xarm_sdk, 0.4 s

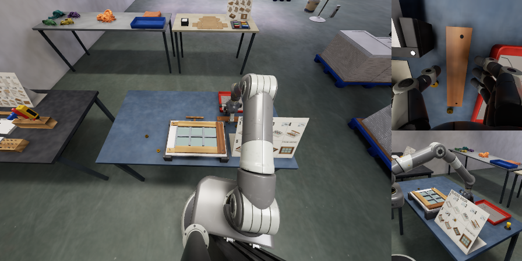R 722 34 842, 0 0 -100, 98 18 0, 73, tips 0 -49 175, 30 48 178, 0 47 178, -30 48 178. Base. Head 11 57. Camera 9 170 1680, 53 10 -84, 19 -98 0
arm.set_servo_cartesian([722.5, 33.5, 841.6, 179.9, 0.2, 100.1])
arm.set_gripper_position(410)
arm.move_thumb(0.0, -49.4, 175.3)
arm.move_index(30.3, 47.5, 178.1)
arm.move_middle(0.0, 47.3, 177.7)
arm.move_ring(-30.3, 47.6, 177.5)
base.move(0.0, 0.0, 0.0)
head.move(11.1, 57.0)

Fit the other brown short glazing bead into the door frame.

arm.set_servo_cartesian([722.2, 33.3, 826.0, 179.6, 0.2, 100.1])
arm.set_gripper_position(327)
arm.move_thumb(0.0, -42.6, 175.3)
arm.move_index(30.3, 39.0, 178.1)
arm.move_middle(0.0, 38.9, 177.8)
arm.move_ring(-30.3, 39.1, 177.5)
head.move(11.1, 57.1)
